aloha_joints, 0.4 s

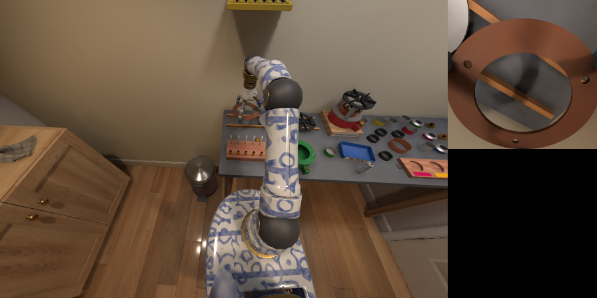R joints 6 47 9 62 -7 71 -86, 650 -9 105, 1 0 -100, 2 100 0, 141, tips 0 -78 147, 68 39 147, -69 39 147. Torso joints 537. Base. Camera 11 147 672, 56 -3 -83, -5 -100 0
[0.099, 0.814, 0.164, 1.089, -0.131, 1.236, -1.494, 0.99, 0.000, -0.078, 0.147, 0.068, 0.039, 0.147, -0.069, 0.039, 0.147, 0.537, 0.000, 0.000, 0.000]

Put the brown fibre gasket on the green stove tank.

[0.264, 0.568, 0.152, 1.460, -0.094, 1.117, -1.564, 0.89, 0.000, -0.066, 0.150, 0.052, 0.030, 0.152, -0.052, 0.030, 0.152, 0.537, 0.000, 0.000, 0.000]
